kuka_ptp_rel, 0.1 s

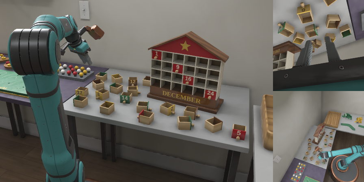R joints -37 -19 119 -22 62 53, 481 222 212, 46 -7 -88, 15 99 0, 30. Base. Camera -515 -685 671, 77 47 -43, 52 -85 1

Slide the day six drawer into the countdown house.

PTP_REL {A1 -0.33, A2 -0.47, A3 3.44, A4 -3.90, A5 -3.26, A6 4.22}
